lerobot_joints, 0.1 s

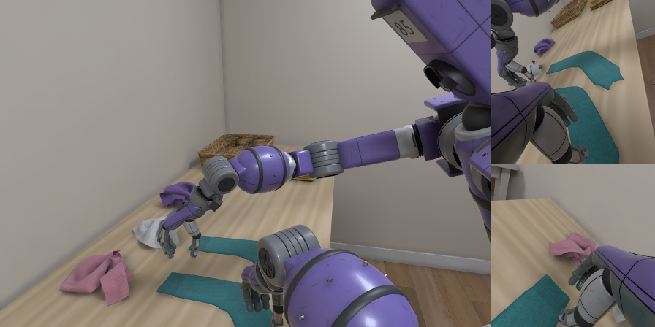R joints 101 6 -70 54 44 -63 36, 696 21 884, -1 0 -100, 98 21 -1, 40, tips 15 20 125, 21 74 125, 4 75 125, -13 75 122. L joints 75 65 -54 121 77 -57 -7, 450 172 882, 0 0 -100, -57 82 0, 40, tips 15 -19 124, 21 -74 125, 4 -74 125, -12 -75 121. Torso joints 397. Base. Camera 354 653 1333, 25 -92 -30, -97 -26 -3
{"right_j1.pos": 101.2, "right_j2.pos": 5.9, "right_j3.pos": -69.8, "right_j4.pos": 54.1, "right_j5.pos": 44.2, "right_j6.pos": -63.2, "right_j7.pos": 36.2, "right_grip.pos": 42, "right_thumb_x.pos": 15.1, "right_thumb_y.pos": 19.6, "right_thumb_z.pos": 124.5, "right_index_x.pos": 20.8, "right_index_y.pos": 74.3, "right_index_z.pos": 125.5, "right_middle_x.pos": 4.0, "right_middle_y.pos": 74.7, "right_middle_z.pos": 125.1, "right_ring_x.pos": -12.5, "right_ring_y.pos": 75.1, "right_ring_z.pos": 121.7, "left_j1.pos": 74.7, "left_j2.pos": 65.1, "left_j3.pos": -53.9, "left_j4.pos": 120.7, "left_j5.pos": 77.0, "left_j6.pos": -57.5, "left_j7.pos": -7.3, "left_grip.pos": 42, "left_thumb_x.pos": 15.0, "left_thumb_y.pos": -19.3, "left_thumb_z.pos": 124.2, "left_index_x.pos": 21.1, "left_index_y.pos": -74.2, "left_index_z.pos": 125.5, "left_middle_x.pos": 4.0, "left_middle_y.pos": -74.2, "left_middle_z.pos": 125.1, "left_ring_x.pos": -12.1, "left_ring_y.pos": -74.6, "left_ring_z.pos": 121.3, "t1.pos": 396.6, "forward.pos": 0.0, "left.pos": 0.0, "turn_left.pos": 0.0}

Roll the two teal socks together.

{"right_j1.pos": 99.5, "right_j2.pos": -0.1, "right_j3.pos": -70.4, "right_j4.pos": 43.5, "right_j5.pos": 42.2, "right_j6.pos": -57.1, "right_j7.pos": 35.7, "right_grip.pos": 41, "right_thumb_x.pos": 15.1, "right_thumb_y.pos": 19.8, "right_thumb_z.pos": 124.6, "right_index_x.pos": 20.8, "right_index_y.pos": 74.3, "right_index_z.pos": 125.5, "right_middle_x.pos": 4.0, "right_middle_y.pos": 74.6, "right_middle_z.pos": 125.0, "right_ring_x.pos": -12.5, "right_ring_y.pos": 74.9, "right_ring_z.pos": 121.7, "left_j1.pos": 72.3, "left_j2.pos": 66.0, "left_j3.pos": -57.4, "left_j4.pos": 118.5, "left_j5.pos": 76.4, "left_j6.pos": -52.1, "left_j7.pos": -11.5, "left_grip.pos": 42, "left_thumb_x.pos": 15.0, "left_thumb_y.pos": -19.7, "left_thumb_z.pos": 124.3, "left_index_x.pos": 21.1, "left_index_y.pos": -74.1, "left_index_z.pos": 125.4, "left_middle_x.pos": 4.0, "left_middle_y.pos": -74.0, "left_middle_z.pos": 125.0, "left_ring_x.pos": -12.1, "left_ring_y.pos": -74.5, "left_ring_z.pos": 121.3, "t1.pos": 396.0, "forward.pos": 0.1, "left.pos": 0.0, "turn_left.pos": 0.0}
